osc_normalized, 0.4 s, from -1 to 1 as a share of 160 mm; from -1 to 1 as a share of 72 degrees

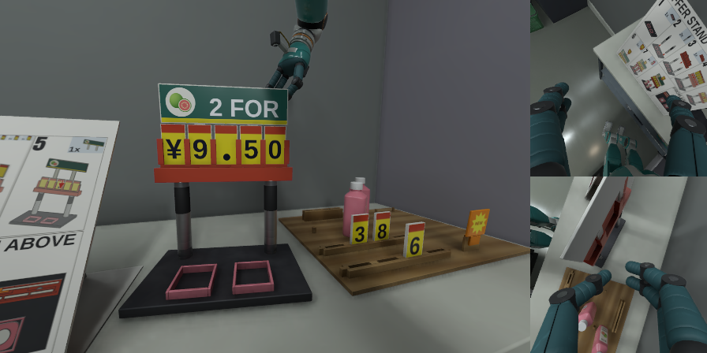R 472 -418 366, 18 37 -91, 98 -17 12, 19, tips 0 -19 145, 12 17 147, -12 17 146. L 390 322 375, 50 1 -86, 30 -94 17, 126, tips 0 75 145, 12 -74 147, -12 -74 147. Base. Head -46 6. Camera 172 -67 226, 69 -71 -11, -72 -70 0

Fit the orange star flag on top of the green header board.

[-0.350, -0.307, -0.323, -0.098, 0.006, 0.385, 0.70, 0.000, 0.000, 0.000, 0.000, 0.000, 0.000, 0.000, 0.000, 0.000, 0.000, 0.000, 0.000, 0.000, 0.000, 0.000, -1.00, 0.000, 0.000, 0.000, 0.000, 0.000, 0.000, 0.000, 0.000, 0.000, 0.000, 0.000, 0.000, 0.000, 0.000]
